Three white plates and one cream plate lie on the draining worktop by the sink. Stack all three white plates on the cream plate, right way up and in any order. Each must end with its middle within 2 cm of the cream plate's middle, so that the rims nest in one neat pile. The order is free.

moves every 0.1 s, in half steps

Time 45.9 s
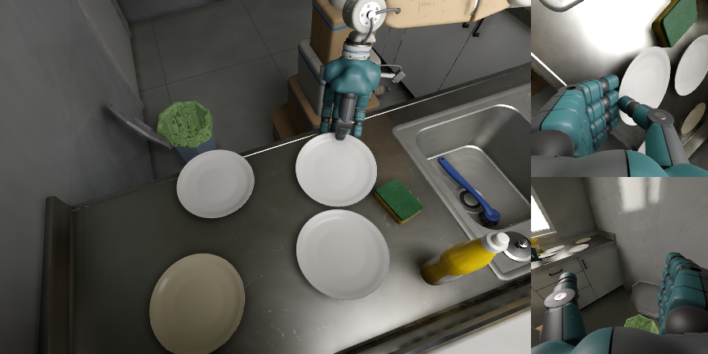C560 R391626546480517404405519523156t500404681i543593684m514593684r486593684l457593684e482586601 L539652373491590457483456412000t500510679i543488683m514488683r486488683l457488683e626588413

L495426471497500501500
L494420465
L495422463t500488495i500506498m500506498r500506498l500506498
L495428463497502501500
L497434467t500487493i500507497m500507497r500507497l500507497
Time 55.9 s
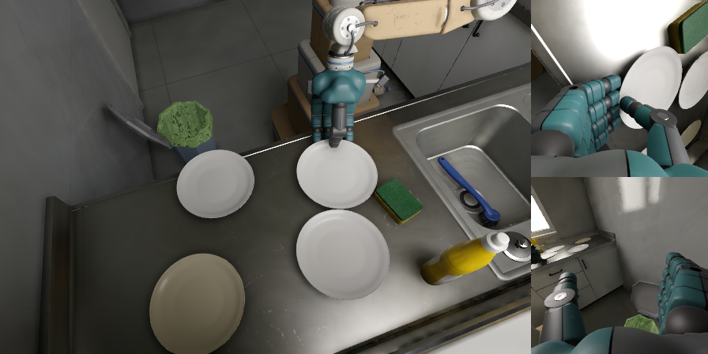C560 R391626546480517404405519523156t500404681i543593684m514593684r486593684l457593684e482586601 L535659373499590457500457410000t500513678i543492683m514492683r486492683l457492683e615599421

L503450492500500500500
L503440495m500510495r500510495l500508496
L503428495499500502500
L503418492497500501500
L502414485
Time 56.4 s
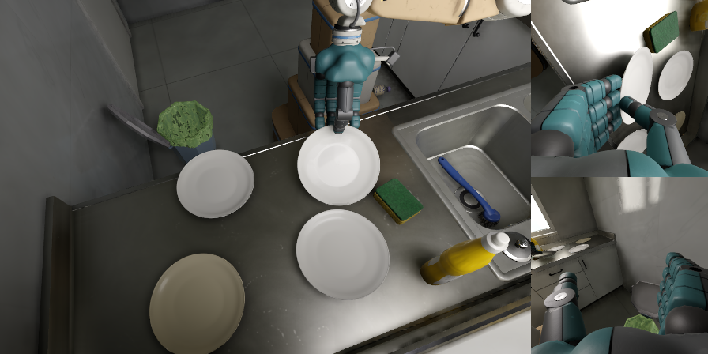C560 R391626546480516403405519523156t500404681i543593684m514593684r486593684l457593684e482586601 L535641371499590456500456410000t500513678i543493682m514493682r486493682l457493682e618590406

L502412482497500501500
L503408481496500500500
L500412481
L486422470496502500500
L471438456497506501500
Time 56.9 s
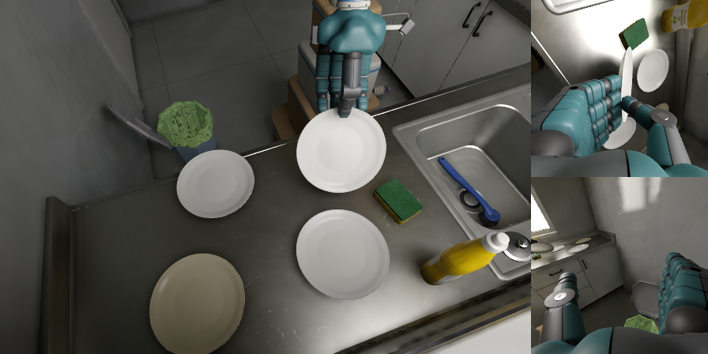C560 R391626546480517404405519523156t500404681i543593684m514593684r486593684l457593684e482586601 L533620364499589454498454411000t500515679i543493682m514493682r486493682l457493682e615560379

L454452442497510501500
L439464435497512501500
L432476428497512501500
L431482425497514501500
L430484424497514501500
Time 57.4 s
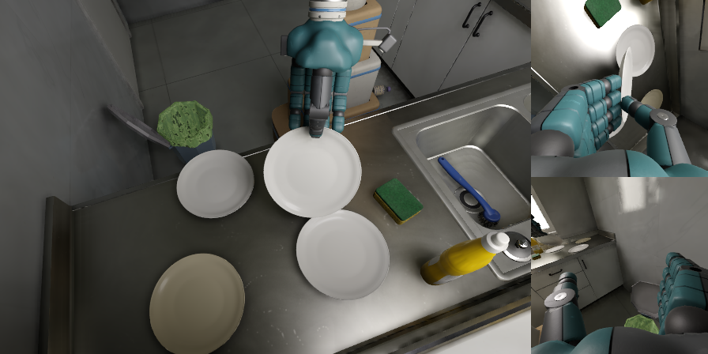C560 R391626546480517404405519523156t500404681i543593684m514593684r486593684l457593684e482586602 L515614344494589454488454412000t500515679i543493682m514493682r486493682l457493682e603554371

L430486424496514502500
L430488427496514502500
L429490426496516502500
L427494425496516502500
L428498423494514501500
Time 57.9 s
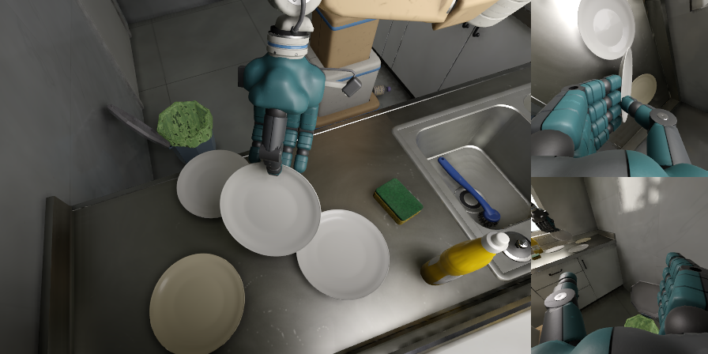C560 R391626546479517404405519524156t500404681i543593684m514593684r486593684l457593684e482586602 L495613323488589456477454414000t500515679i543493682m514493682r486493682l457493682e586564371

L429498426493514503500
L430500427495514504500
L433498431496514502500
L436496433494512501500
L438494437493512503500
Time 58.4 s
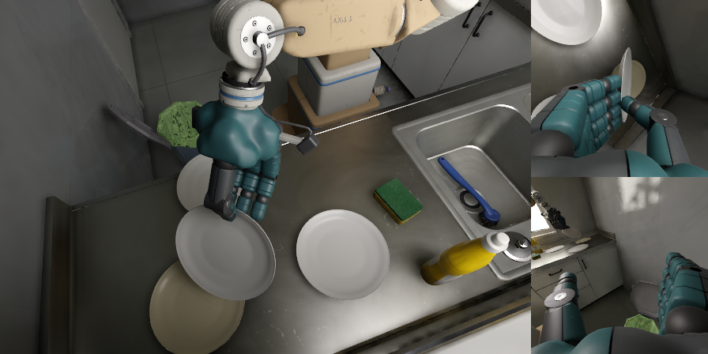C560 R391626546479517404405519524156t500404681i543593684m514593684r486593684l457593684e482586602 L477614303482589457467454418000t500515679i543493682m514493682r486493682l457493682e562567372

L444492443494512501500
L452492453494510501500
L458490461494508501500
L469492471494506501500
L477492480496506502500
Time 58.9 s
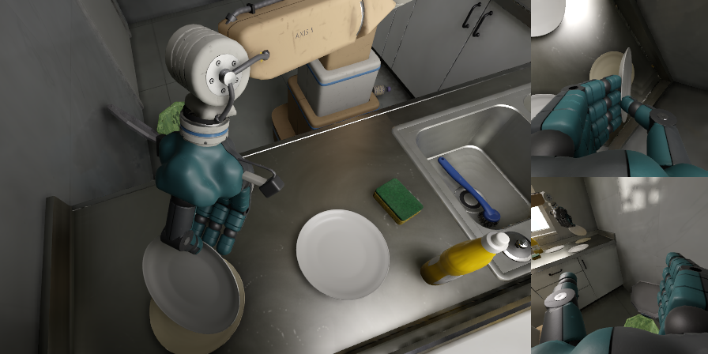C560 R391626546480517404405519524156t500404681i543593684m514593684r486593684l457593684e483586602 L465614290478588458461453421000t500515679i543493682m514493682r486493682l457493682e543560374

L488492490
L495492497
L499494502
hold
hold
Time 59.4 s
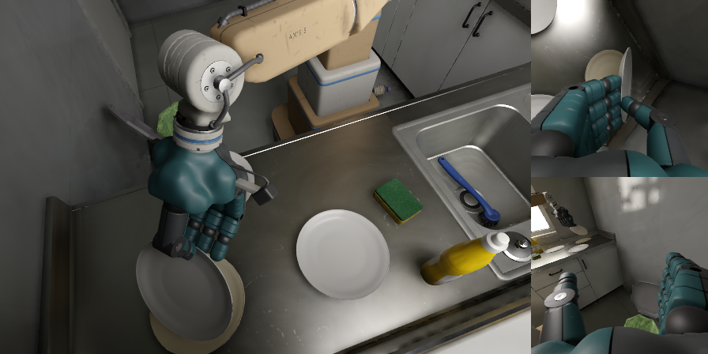C560 R391626546480517404405519523156t500404681i543593684m514593684r486593684l457593684e483586602 L463614289478588458460452422000t500515679i543493682m514493682r486493682l457493682e539558374

L504494505497500501500
L504494505
L504496505
L501504506
L502514508497500501500
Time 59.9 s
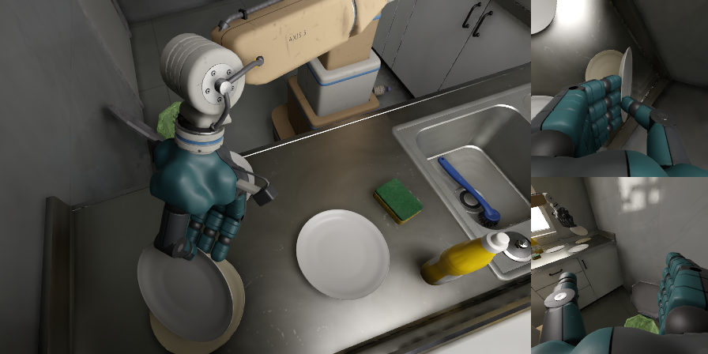C560 R391626546480517404405519523156t500404681i543593684m514593684r486593684l457593684e483586602 L463616289478588457460452422000t500515679i543493682m514493682r486493682l457493682e539559374

L501526510
L502534511
L506534513496502502500
L508530517493502503500
L514530523492500505500
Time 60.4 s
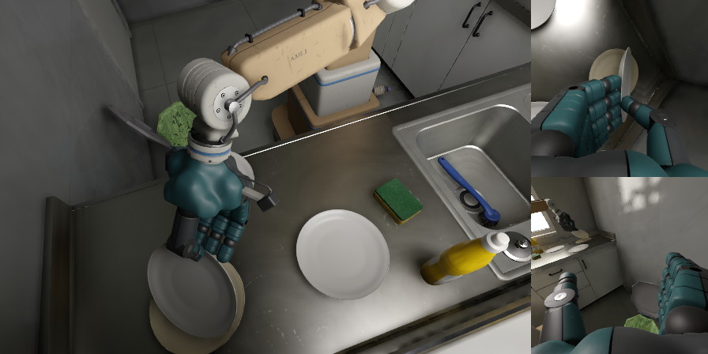C560 R391626546480517404405519523156t500404681i543593684m514593684r486593684l457593684e483586602 L464626292477586455460449424000t500515679i543493682m514493682r486493682l457493682e541565377

L517534530490500505500
L519542533487500506500
L516550534485500509500
L511558524484500511500
L509568513485500509500
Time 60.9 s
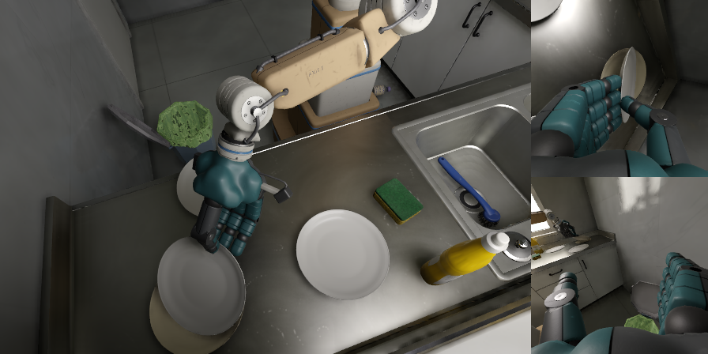C560 R391626546480517404405519523156t500404681i543593684m514593684r486593684l457593684e483586602 L467641298471578445464438430000t500514679i543493682m514493682r486493682l457493682e553579382

L502568501488500507500
L499564497
L498550496
L499536497
L499522497
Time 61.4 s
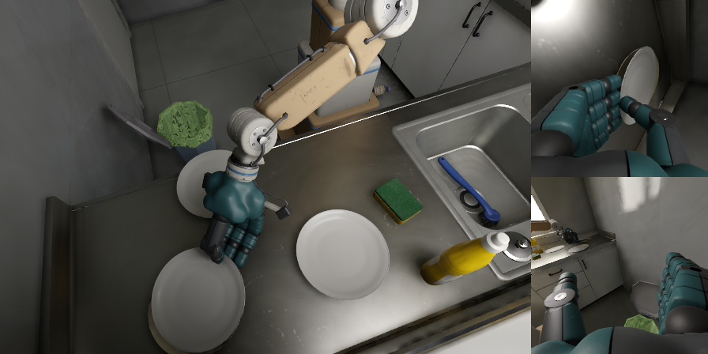C560 R391626546480517404405519523156t500404681i543593684m514593684r486593684l457593684e482586602 L466656297470576442465435433000t500513678i543493682m514493682r486493682l457493682e548583387

L501512498t500484493
L502502501
hold
L505496503501500498500
hold
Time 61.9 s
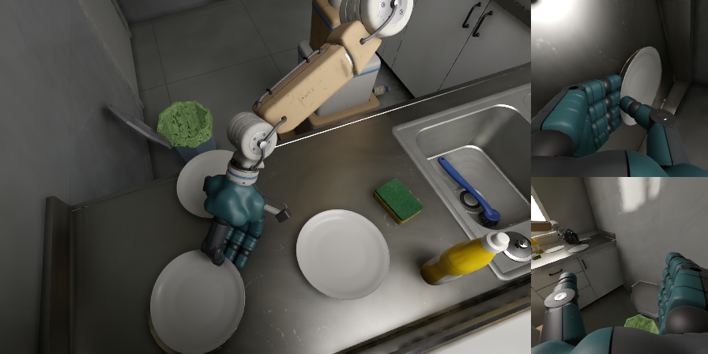C560 R391626546480517404405519523156t500404681i543593684m514593684r486593684l457593684e483586602 L466658296470576442465435433000t500513678i543493682m514493682r486493682l457493682e546582388

L502494504
Lt500488495i500506498m500507497r500507497l500506498
L502496501t500496498i500502499m500503499r500503499l500502499
L503496499t500501500i500499500m500499500r500499500l500499500
L502496501t500501500i500499500m500499500r500499500l500499500
Lt500502500i500498500m500498500r500498500l500498500
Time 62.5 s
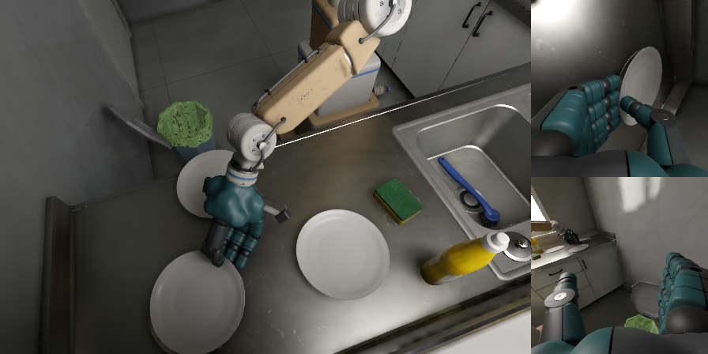C560 R391626546480517404405519523156t500404681i543593684m514593684r486593684l457593684e482586602 L466658296470576443465435432000t500515679i543491683m514491683r486491683l457491683e545582387

L503494507t500502500i500498500m500498500r500498500l500498500
L505490508t500507500i500493500m500492500r500492500l500493500
L506480509t500513501i500486500m500486500r500486500l500486500
L506468509t500514501i500486500m500486499r500486499l500486500
L513454513500498500500t500510501i500490500m500486500r500486500l500490500
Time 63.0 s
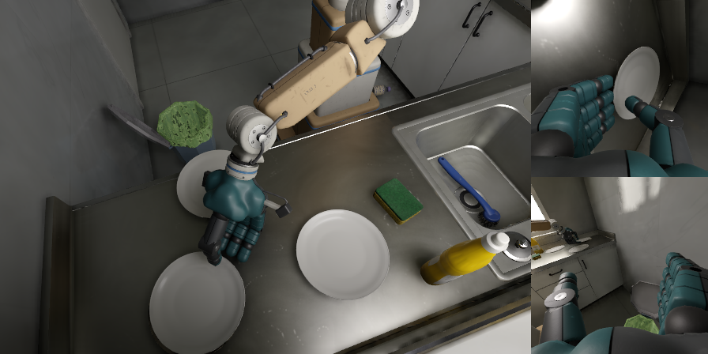C560 R391626546480517403405519523156t500404681i543593684m514593684r486593684l457593684e482586602 L467653298470576442465435432024t500526680i543477683m514477683r486477683l457477683e549583387

L529446518503496499500m500494501r500494501
L554452523506492499500i500498501l500498501
L574464529508486495500
L589478531510482495500
L593484533509482496500
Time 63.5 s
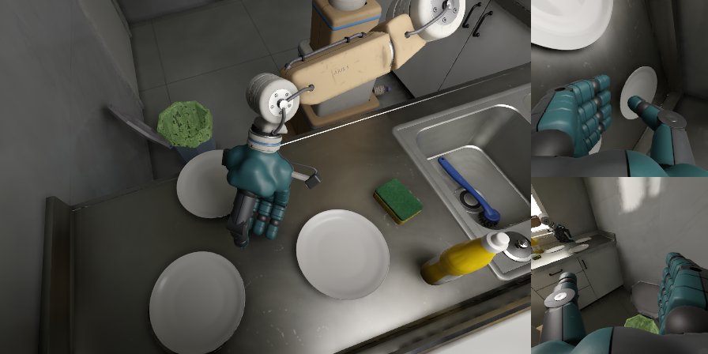C560 R391626546480517403405519523156t500404681i543593684m514593684r486593684l457593684e482586602 L484644305479580444471440425031t500529680i543473684m514473684r486473684l457473684e568584384

L596492535511482498500
L596496535512480496500
L595498533512480496500
L595502533512482496500
L597506534511482498500
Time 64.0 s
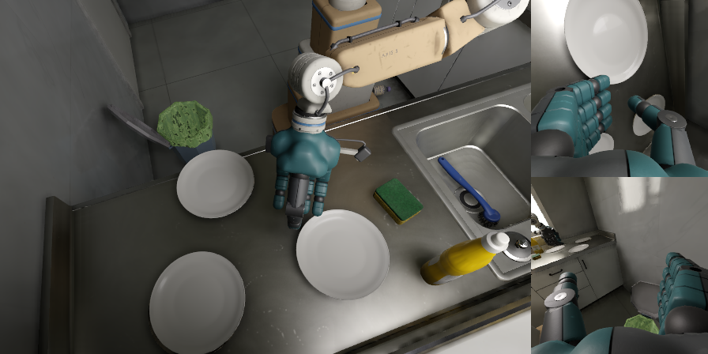C560 R391626546480517403405519523156t500404681i543593684m514593684r486593684l457593684e482586602 L509644315490586450484449416031t500529680i543473684m514473684r486473684l457473684e590579381

L594510534511480498500
L591516532511482498500
L582522528511484498500
L566522523508488498500
L546518517506490499500
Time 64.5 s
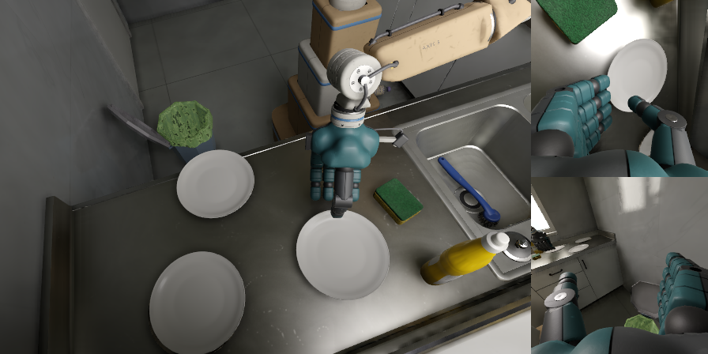C560 R391626546480517404405519523156t500404681i543593684m514593684r486593684l457593684e482586602 L530649322497590456495456410031t500529680i543473684m514473684r486473684l457473684e606572381

L527510510
L515504507503498499500
hold
hold
L504496500
hold
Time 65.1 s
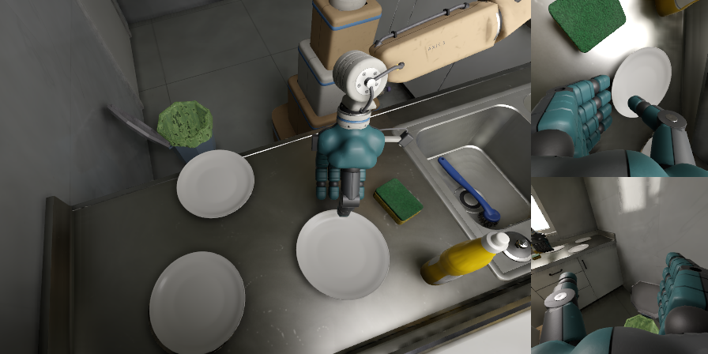C560 R391626546480517404405519523156t500404681i543593684m514593684r486593684l457593684e482586601 L532651323498590457497457410031t500529680i543473684m514473684r486473684l457473684e608571382

L503498502500498500500t500498501i500503500m500503500r500503500l500503500
L502506504t500496501i500506500m500506500r500506500l500506500
L503516502
L502526501t500495500i500506500m500506500r500506500l500506500
L500532500500500500500t500494500i500506500m500506500r500506500l500506500
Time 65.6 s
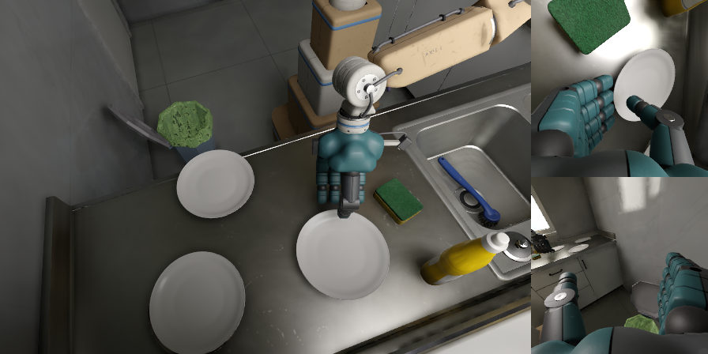C560 R391626546480517404405519523156t500404681i543593684m514593684r486593684l457593684e482586602 L533655323499590457498457410022t500526681i543479684m514479684r486479684l457479684e607574384

L500532500t500494500i500506500m500506500r500506500l500506500
L503526499t500494500i500506500m500506500r500506500l500506500
L501516498t500494500i500506500m500506500r500506500l500506500
L502508494t500494500i500506500m500506500r500506500l500506500
L502504494t500494500i500505500m500505500r500505500l500505500
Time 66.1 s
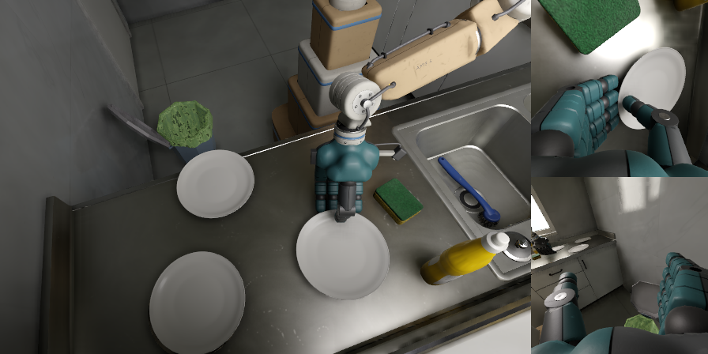C560 R391626546480517404405519523156t500404681i543593684m514593684r486593684l457593684e482586602 L533662322499591458498458409005t500518681i543488684m514488684r486488684l457488684e605580386

L503504495t500494500i500505500m500505500r500499500l500505500
L502504497t500495498i500501499m500501499r500501499l500501499
L502506497t500487494i500504498m500504498r500504498l500504498
Lt500479489i500508496m500508496r500508496l500508496
Lt500478488i500509496m500509496r500509496l500509496
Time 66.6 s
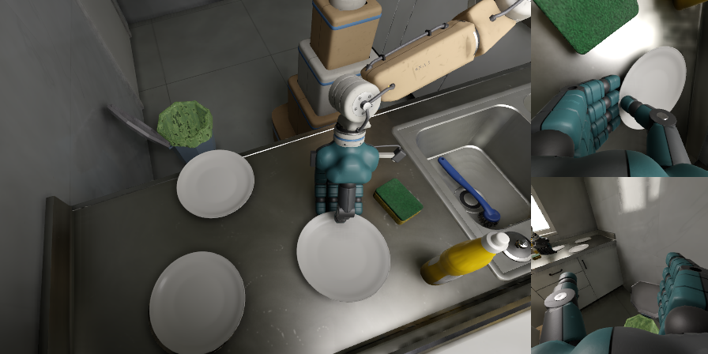C560 R391626546480517404405519523156t500404681i543593684m514593684r486593684l457593684e482586601 L532662321499590457497457410000t500515680i543491683m514491683r486491683l457491683e604580387

Lr500510496l500509496
L504504500m500509496
L504502500t500480490m500510496
L504498500
L506488499
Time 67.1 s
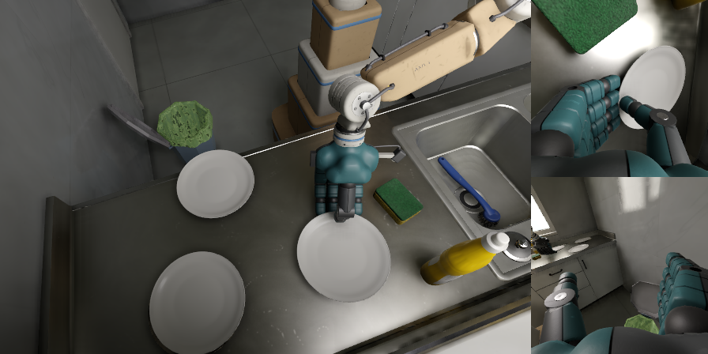C560 R391626546480517404405519523156t500404681i543593684m514593684r486593684l457593684e482586601 L532662321499590457497456410000t500514679i543491683m514491683r486491683l457491683e604580387

L505474496
L503460492500498500500
L502450489
L500442488
L502434482497500501500
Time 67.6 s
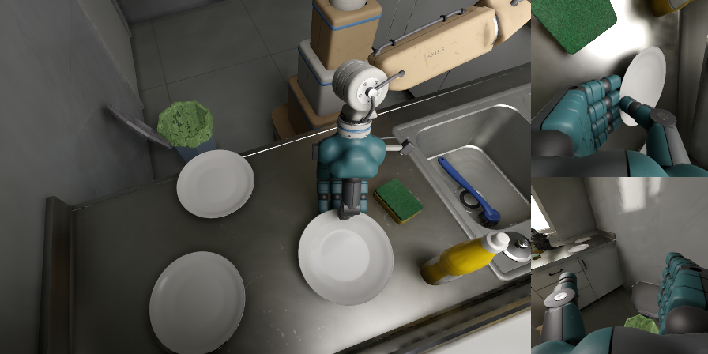C560 R391626546480517404405519523156t500404681i543593684m514593684r486593684l457593684e482586602 L533650318499590456498456410000t500513678i543492683m514492683r486492683l457492683e606572381

L503426476
L503420469
L498418466497500501500
L499420464
L500418462496500500500
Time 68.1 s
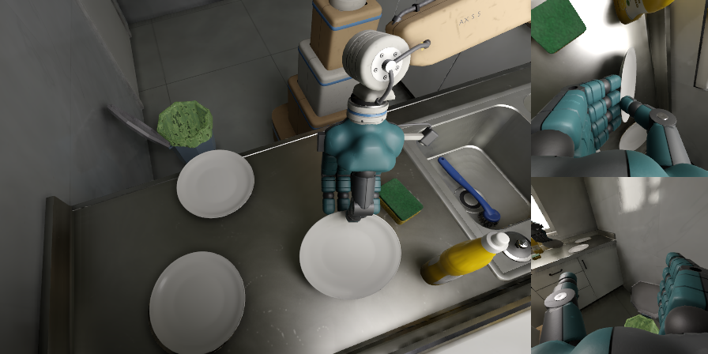C560 R391626546480517404405519523156t500404681i543593684m514593684r486593684l457593684e482586602 L532630308499589455498455411000t500514679i543492683m514492683r486492683l457492683e607553372

L494420468
L483422475496504500500
L457430482496508500500
L431442485497512501500
L413460484497516501500
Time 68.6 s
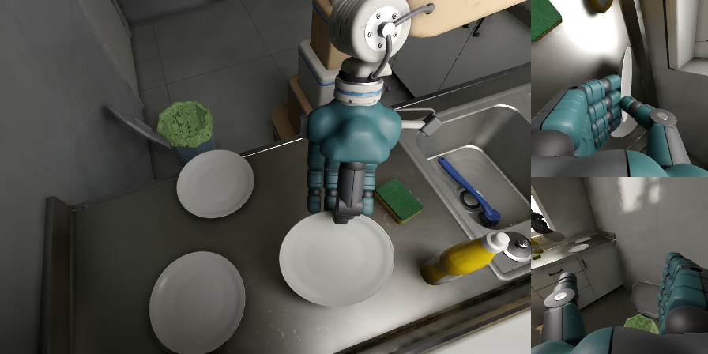C560 R391626546480517404405519524156t500404681i543593684m514593684r486593684l457593684e482586602 L521613301496589454492454412000t500514679i543492683m514492683r486492683l457492682e600544367

L406474483497518501500
L404484484497520501500
L404488484494520501500
L404492484494518501500
L404494484496518502500
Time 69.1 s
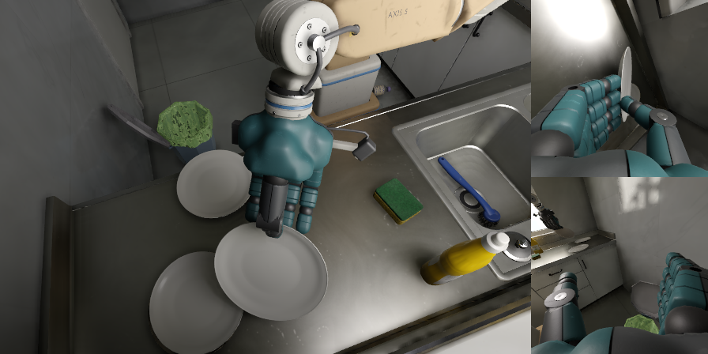C560 R391626546479517404405519524156t500404681i543593684m514593684r486593684l457593684e482586602 L494612295488589455476454415000t500514679i543492683m514492683r486492683l457492682e576560368

L403498485496518502500
L405500485494518501500
L410498485494518501500
L419494486496516502500
L437490491496512502500
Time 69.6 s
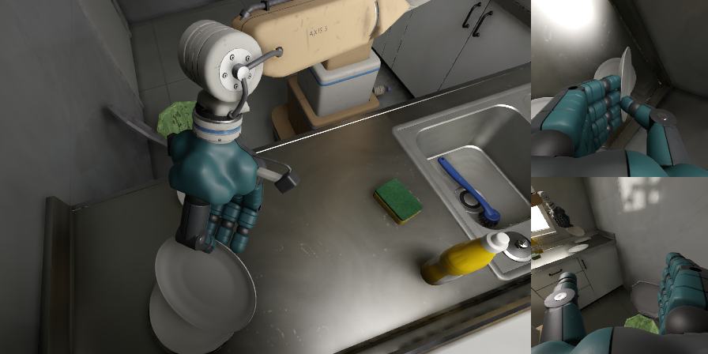C560 R391626546480517404405519524156t500404681i543593684m514593684r486593684l457593684e483586602 L469613291481589458463454420000t500514679i543492683m514492683r486492683l457492682e547561373

L457488494494508501500
L475490498496506502500
L487492499
hold
L501494503496500502500
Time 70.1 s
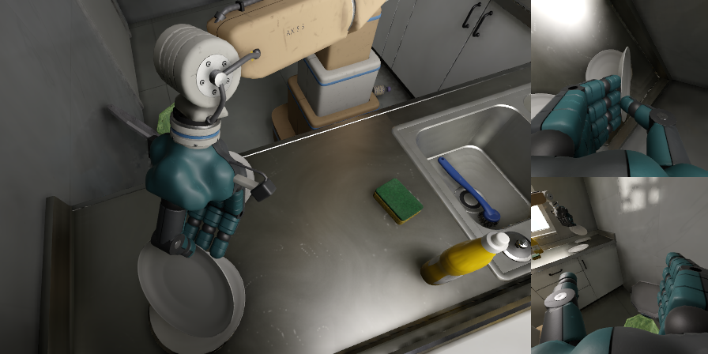C560 R391626546480517404405519523156t500404681i543593684m514593684r486593684l457593684e483586602 L463613289479588458460453421000t500514679i543492683m514492683r486492683l457492682e539558374

hold
L504492505
hold
L504494505
L502504504
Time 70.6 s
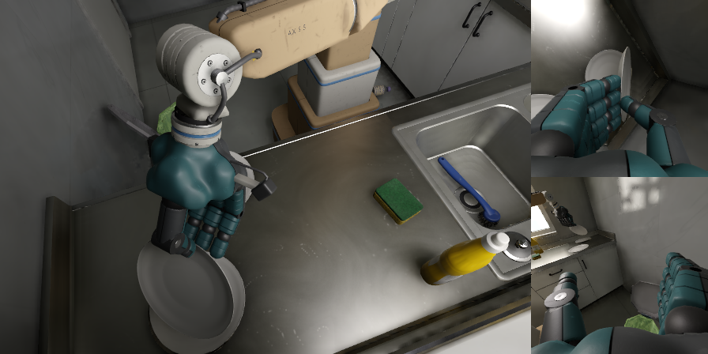C560 R391626546480517404405519523156t500404681i543593684m514593684r486593684l457593684e483586602 L463613289478588457460452422000t500514679i543492683m514492683r486492683l457492682e539558374

L501516506
L502528508
L502532508496502502500
L505532510
L508532517493500503500
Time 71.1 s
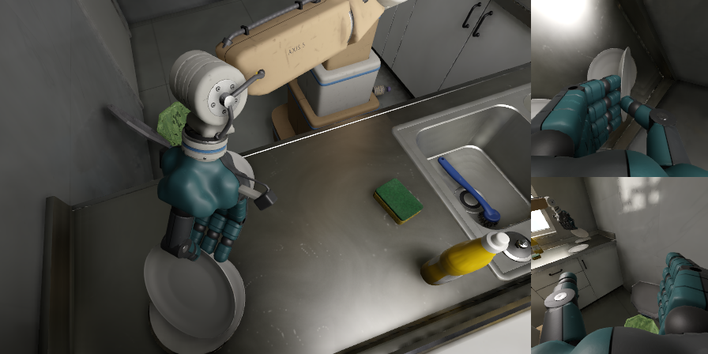C560 R391626546480517404405519523156t500404681i543593684m514593684r486593684l457593684e483586602 L463622291477587456460451423000t500514679i543492683m514492683r486492683l457492682e539562376

L513532525492500505500
L517534530490500505500
L518540531486500507500
L517550532485500509500
L513560525485500509500
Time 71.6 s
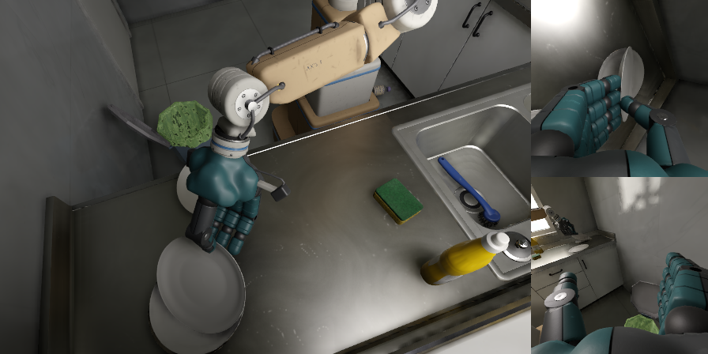C560 R391625546480517404405519523156t500404681i543593684m514593684r486593684l457593684e483586602 L467635297473580447463440429000t500514679i543492682m514492683r486492683l457492682e552576380

L506566513485500509500t500481491r500509496
L501568503488500507500
L498560496
L498550496
L499536497
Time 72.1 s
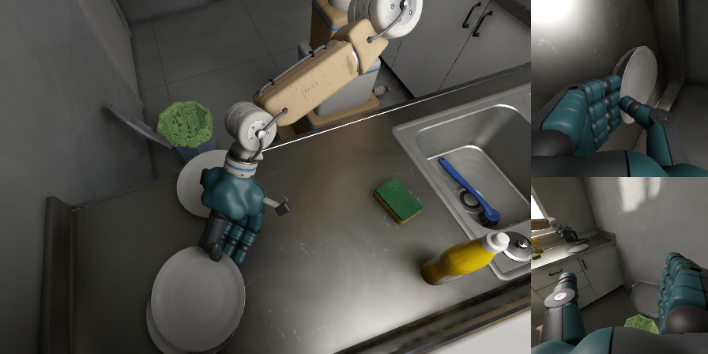C560 R391626546480517404405519523156t500404681i543593684m514593684r486593684l457593684e482586602 L466653297470576442465435433000t500513679i543492682m514492682r486492682l457492682e550583386

L501522498
L503512499
L502502501
hold
L503496502501500498500
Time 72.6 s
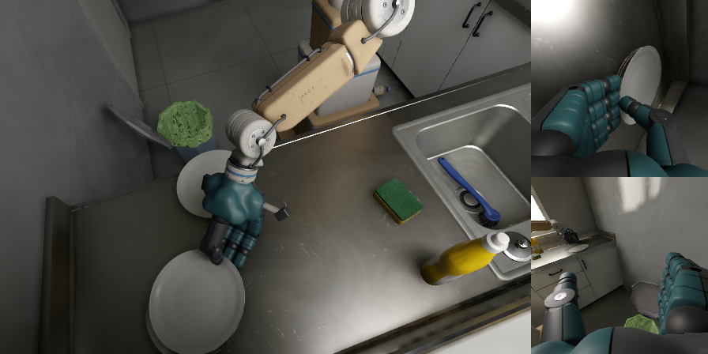C560 R391626546480517404405519523156t500404681i543593684m514593684r486593684l457593684e483586602 L466656296470576442465435433000t500513679i543492682m514492682r486492682l457492682e547582387

hold
hold
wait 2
L504492505
Lm500510496r500510496
hold
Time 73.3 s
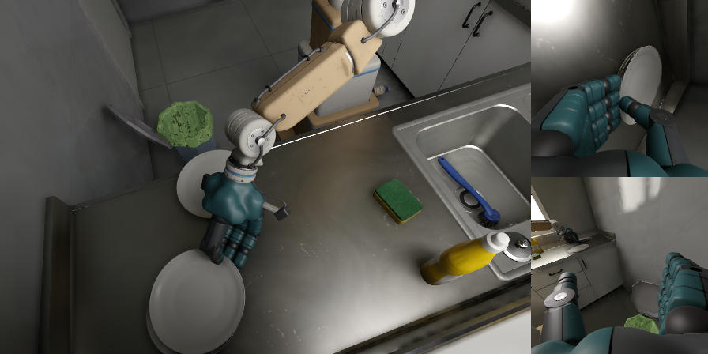C560 R391626546480517404405519523156t500404681i543593684m514593684r486593684l457593684e482586602 L466656297470576442465435432000t500513679i543492682m514492682r486492682l457492682e547582387

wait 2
L502494501t500491496i500504498m500505497r500505497l500504498
Lt500499500i500501500m500501500r500501500l500501500
L502494501t500501500i500499500m500499500r500499500l500499500
L503496502t500502500i500499500m500499500r500499500l500499500
L504496505t500502500i500498500m500498500r500498500l500498500
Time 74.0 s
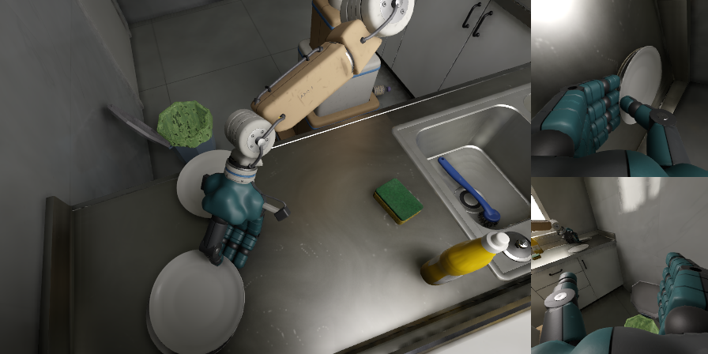C560 R391626546480517404405519523156t500404681i543593684m514593684r486593684l457593684e482586602 L466656296470576442465435432000t500514679i543490683m514490683r486490683l457490683e546582387

L506492509t500503500i500498500m500498500r500498500l500498500
L506480509t500509500i500491500m500491499r500491499l500491500
L507466507t500515501i500485500m500485500r500490499l500485500
L504452519502498501500t500515501i500485500m500485500r500481500l500485500
L502448537503494499500t500510501r500488501
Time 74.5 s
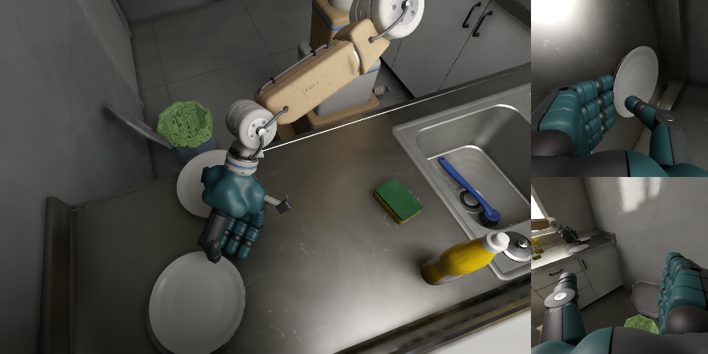C560 R391626546480517404405519523156t500404681i543593684m514593684r486593684l457593684e482586602 L467650299471576443465436432023t500526680i543477683m514477683r486477683l457477683e552583386

L493456562506488499500r500494500
L486472586509480496500t500503500r500498500
L481482600510478495500i500499500m500499500l500499500
L480486601509478496500
L485490602509476496500
